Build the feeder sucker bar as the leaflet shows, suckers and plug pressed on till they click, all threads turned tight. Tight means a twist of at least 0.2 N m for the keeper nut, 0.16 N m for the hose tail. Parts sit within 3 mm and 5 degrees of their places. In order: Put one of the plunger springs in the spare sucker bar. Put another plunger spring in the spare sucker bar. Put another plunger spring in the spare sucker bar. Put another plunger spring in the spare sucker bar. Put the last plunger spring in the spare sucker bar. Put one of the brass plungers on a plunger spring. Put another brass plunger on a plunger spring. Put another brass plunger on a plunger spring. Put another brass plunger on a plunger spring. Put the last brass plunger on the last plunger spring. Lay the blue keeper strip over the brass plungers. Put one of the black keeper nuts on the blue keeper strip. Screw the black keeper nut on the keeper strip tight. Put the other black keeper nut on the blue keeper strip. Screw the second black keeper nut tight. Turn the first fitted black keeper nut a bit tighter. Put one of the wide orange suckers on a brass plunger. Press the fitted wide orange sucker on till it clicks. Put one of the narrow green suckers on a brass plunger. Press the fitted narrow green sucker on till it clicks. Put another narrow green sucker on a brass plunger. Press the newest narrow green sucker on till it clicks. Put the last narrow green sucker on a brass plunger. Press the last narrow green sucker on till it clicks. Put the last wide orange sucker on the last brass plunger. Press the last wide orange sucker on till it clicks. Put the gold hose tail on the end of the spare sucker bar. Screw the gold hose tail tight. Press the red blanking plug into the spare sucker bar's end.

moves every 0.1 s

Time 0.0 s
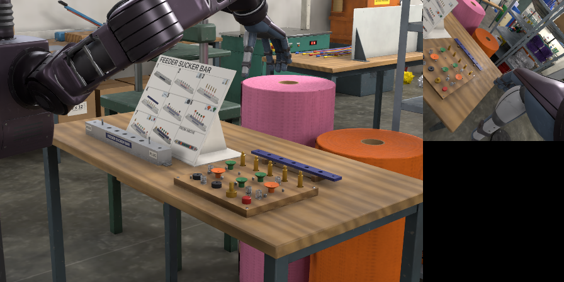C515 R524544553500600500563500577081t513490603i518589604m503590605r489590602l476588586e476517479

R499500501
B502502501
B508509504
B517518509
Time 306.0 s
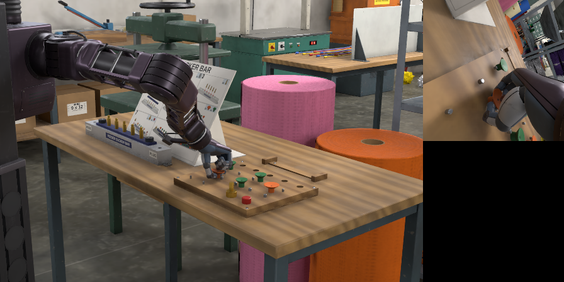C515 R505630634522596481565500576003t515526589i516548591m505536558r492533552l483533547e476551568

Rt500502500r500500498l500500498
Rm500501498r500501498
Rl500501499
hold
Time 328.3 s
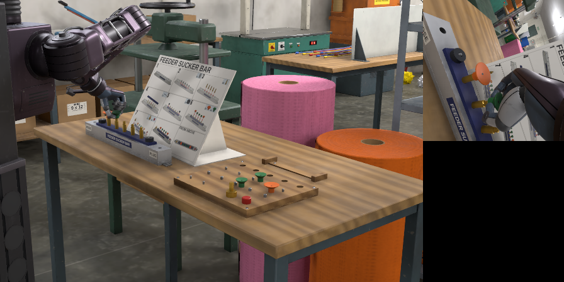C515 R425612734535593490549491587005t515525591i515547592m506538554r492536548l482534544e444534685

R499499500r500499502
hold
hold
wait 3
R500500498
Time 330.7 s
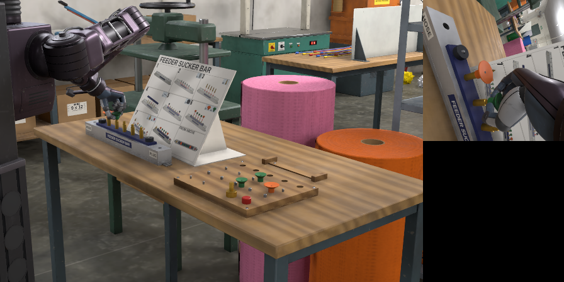C515 R425613733536592486549494587005t515525591i515547592m506537555r492535550l481534544e443535685

Ri501495497
R499502499
Rt500504499
R500502499
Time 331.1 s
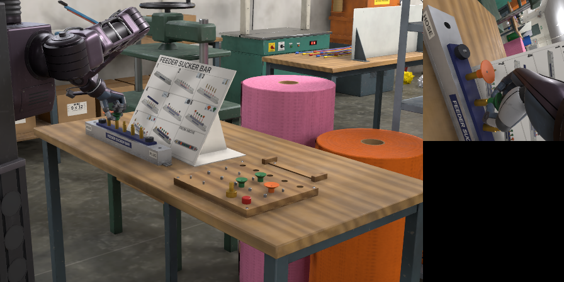C515 R425614733536592486549494587005t515525591i515547592m506537556r492535550l482534545e443536685

R500502500
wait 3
Rt500502499i500497499
Rt500500501i500499500
Rt500498500i500502500
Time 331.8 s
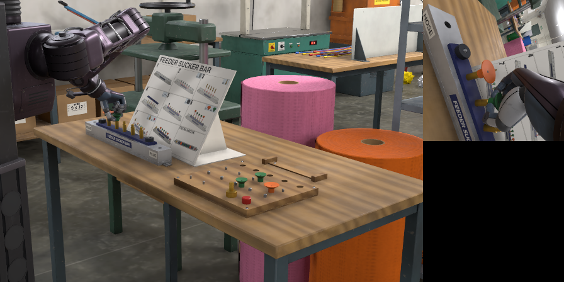C515 R425615733536592486548494587005t514524592i515548592m506537556r492535550l482534545e443536686

Rt500495500i500504500
Rt499490499i498513499m500500502r500500501l500500501
Rt498486499i498518499m500500504r500499502l500499502
Rt499493499i498513499m500500504r500498503l500498502
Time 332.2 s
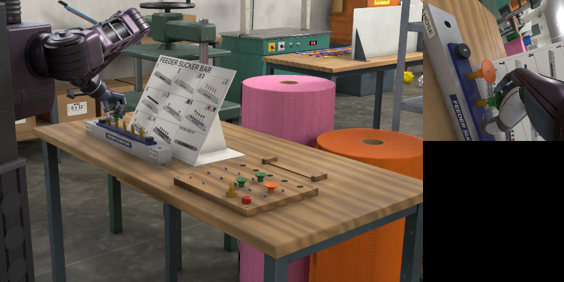C515 R425615733536592486549494587024t513512591i514562592m506537559r492534551l482533547e443536686

Rm500500504l501499502
Rt500502500r500499502l501499502
Rr500500502
R499496500501500502500t499493505i499511508m499500503l500500501
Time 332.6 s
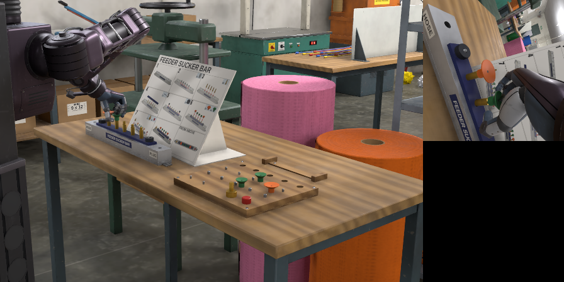C515 R425614733536592486548494587026t513513591i513566592m506536561r492533554l483532549e443536686

R500488499502500506500t500490507e507484494
R500481499503500509500i500509506r500501501l500501501e512477490
R500478499504499511500t500495504m500500499e515478488
R496483493504499511500t500498502
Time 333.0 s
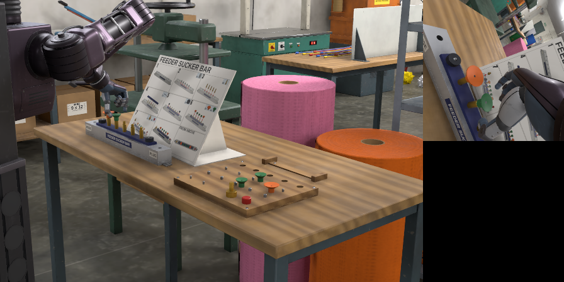C515 R425608733524597491548496587041t513503598i513577599m505536563r492534555l482533550e447529682

R489492483503500510500
R484499478503500510500
R485502479503500510500
R490505486503500508500
